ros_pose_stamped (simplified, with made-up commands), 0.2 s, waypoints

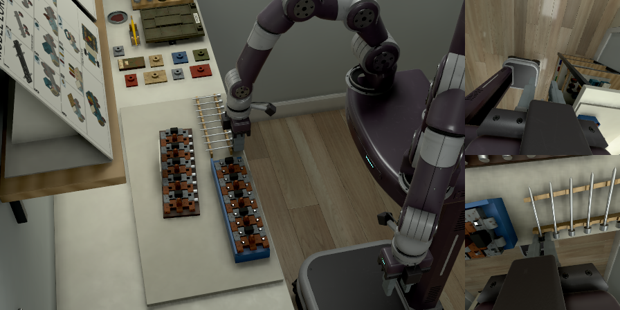R 435 -176 36, 1 0 -100, 0 -100 0, 11. L 221 419 144, 0 -1 -100, 100 -1 0, 30. Base. Camera 721 1076 1331, -15 -68 -72, -98 21 0
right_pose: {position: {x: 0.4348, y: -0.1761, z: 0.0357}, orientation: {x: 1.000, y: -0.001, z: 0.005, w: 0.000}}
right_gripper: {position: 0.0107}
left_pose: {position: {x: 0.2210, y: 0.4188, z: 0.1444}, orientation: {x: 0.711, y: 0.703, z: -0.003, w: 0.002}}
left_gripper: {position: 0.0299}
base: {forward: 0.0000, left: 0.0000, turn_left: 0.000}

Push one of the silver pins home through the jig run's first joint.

right_pose: {position: {x: 0.4307, y: -0.1764, z: 0.0449}, orientation: {x: 1.000, y: -0.001, z: 0.005, w: 0.001}}
right_gripper: {position: 0.0000}
left_pose: {position: {x: 0.2214, y: 0.4188, z: 0.1444}, orientation: {x: 0.711, y: 0.703, z: -0.003, w: 0.002}}
base: {forward: 0.0000, left: -0.0001, turn_left: 0.000}
